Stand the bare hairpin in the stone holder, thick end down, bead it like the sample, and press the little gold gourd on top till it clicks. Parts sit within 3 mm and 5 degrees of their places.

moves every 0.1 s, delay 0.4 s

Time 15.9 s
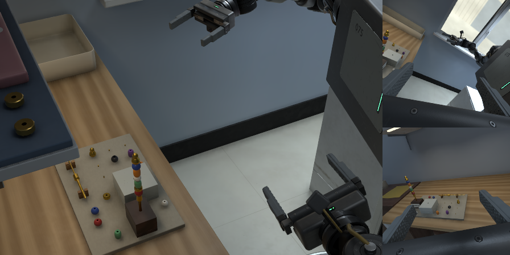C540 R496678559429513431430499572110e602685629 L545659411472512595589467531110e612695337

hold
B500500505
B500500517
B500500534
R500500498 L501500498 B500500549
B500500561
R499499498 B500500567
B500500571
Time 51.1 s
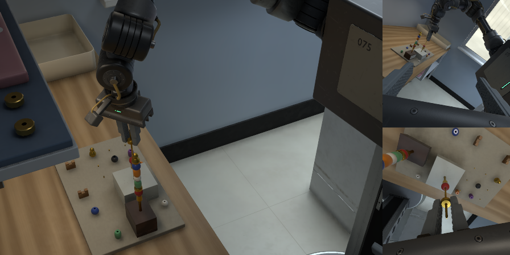C540 R466701478506599512409500542016e484608523 L579660387437512576570467563110e670695345

hold
hold
hold
hold
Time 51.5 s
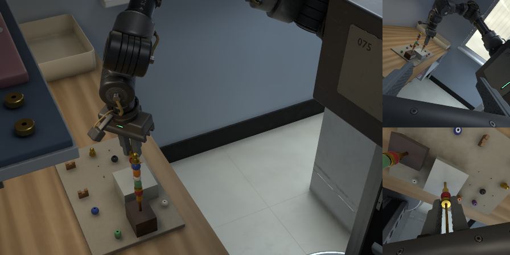C540 R466710479506599512409500542016e482614522 L579660387437512576570467563110e670695345

R502496507499498500500
R504494514498495499500
R500493519495490499500
R493496520493486498500e500502533
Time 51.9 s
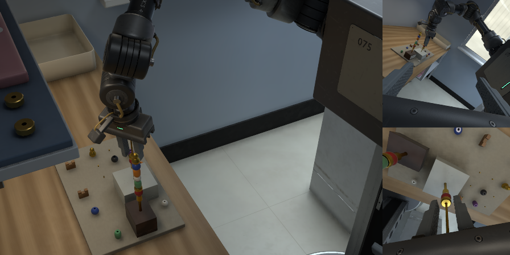C540 R466711478506599512409500542026e482614522 L580660387437512576570467563110e670695345

R485499517492483498500e499509532
R482502511492482497497e498512523
R481504505492481497500e498512517
R481504501491481498500e497514511
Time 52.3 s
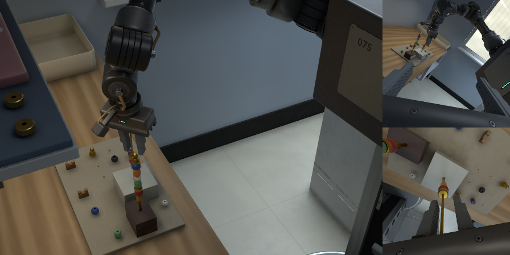C540 R467709483506599509407502535026e482613528 L580660387437512577570467563110e670695345

R484506498491482498500
R485506494491482498500
R487507490492482498500e497511495
R490507486492481498500e496514493
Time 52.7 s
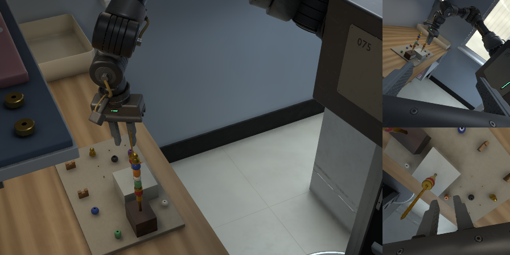C540 R460710487508600500401508511023e481616538 L579659387437512576570467563110e670695345

R493507484491481498500
R494507484491482498500
R496507484492482498500
R497507483492482498500
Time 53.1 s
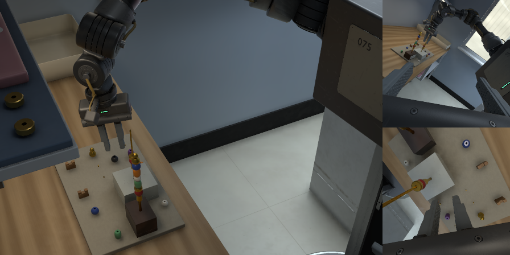C540 R454712486513599491402511486023e480621539 L580660387437512576570467563110e670695345

R498507482492482498500
R499506482491482498500
R500506482491481498500
R501506482491482498500
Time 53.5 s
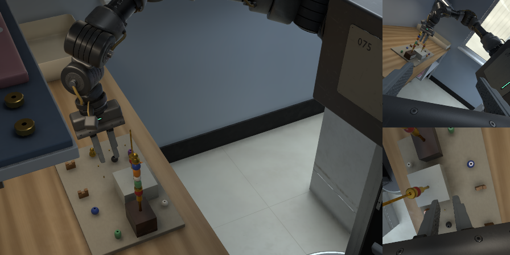C540 R452715479519597483409511460023e479625534 L580660387437512576570467563110e670695345

R502507480492482498500
R503507479492482498500
R505508477493484498500
R506508474494487498500
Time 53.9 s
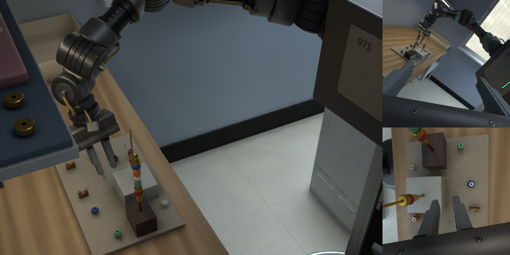C540 R452718472527594478423508437023e478628527 L579660387437512576570467563110e670695345

R509511468497492499500
R511513461498497500500
R513517459
R512518463
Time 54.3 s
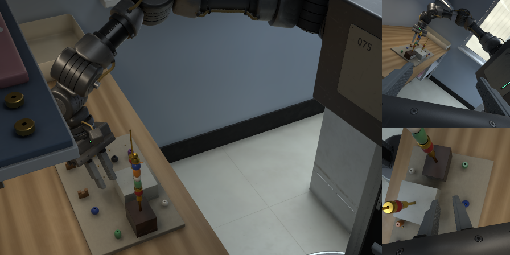C540 R453720464535590476440502420023e479631517 L579660387437512576570467563110e670695345

R509518474
R506515484
R503509493
hold
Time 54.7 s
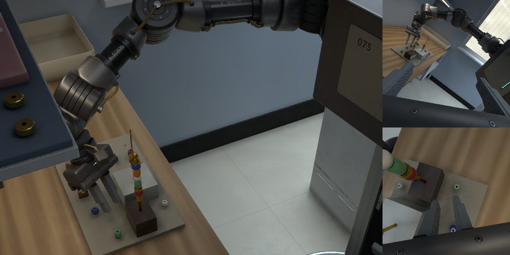C540 R457725450538589475446500416023e480637505 L580660387437512576570467563110e670695345

hold
hold
R500507501
R500514501
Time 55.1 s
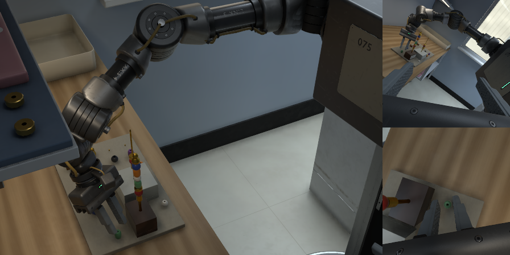C540 R460731442538589475446500416023e482642498 L579660387437512576570467563110e670695345

R500517500
R500513500
R500509500
R500505500
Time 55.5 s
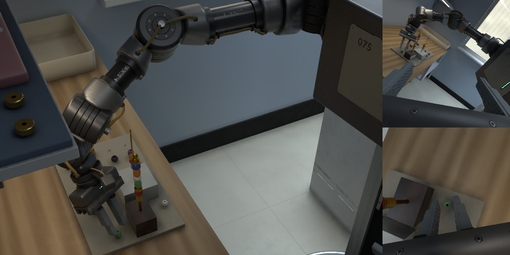C540 R460733442538589475446500416023e482642498 L580660387437512576570467563110e670695345

R500502500
hold
R500500500500500500489
hold
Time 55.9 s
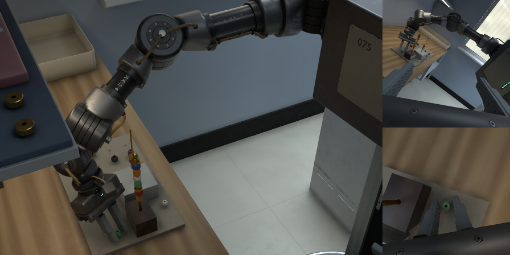C540 R460738442538589475446500416023e483647497 L579660387437512576570467563110e670695345

hold
hold
hold
hold
R500492501500501500500
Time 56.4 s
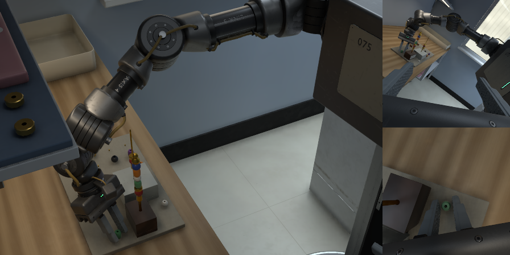C540 R460738442538589475446500416015e483647497 L579660387437512576570467563110e670695345

R499483502500503500500
R495473506500509500500
R491469510500516500500
R487468514500519500500
R486471516500520500500
R486474516500520499500
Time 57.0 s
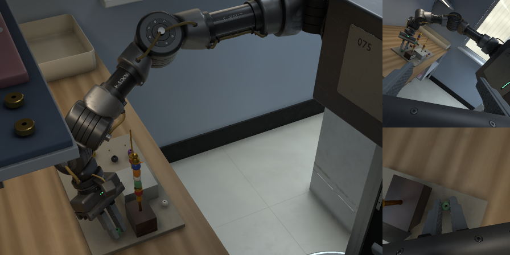C540 R460736442538589475444500417014e482645498 L579660387437512577570467563110e670695345

R487476516500520499500
R487476515500520500500
R488476516500520500500
R489476516500520500500
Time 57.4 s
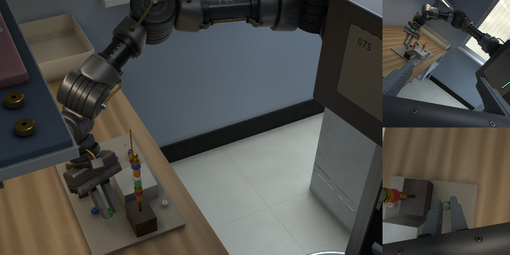C540 R455724447530589467427500432014e479637512 L580660387437512577570467563110e670695345

R489477516500520500500
R491477515500520500500
R492476514500520500500
R494476514500520500500
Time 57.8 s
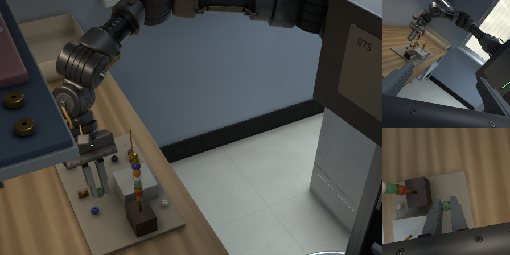C540 R450714453520589460411500455014e478633526 L580660387437512577570467563110e670695345

R496476515500519500500
R499475515500520500500
R502475516500520500500
R506475516500520500500
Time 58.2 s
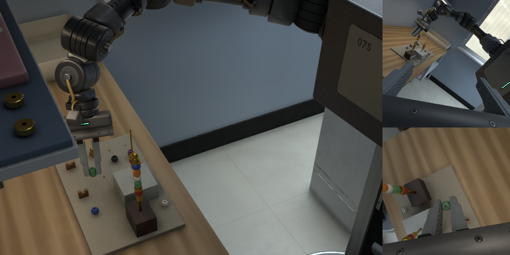C540 R446705459508589456402500481014e478630539 L579660387437512577570467563110e670695345

R511477516500520500500
R516480517500519500500
R521484517500519500500
R525489518500520500500
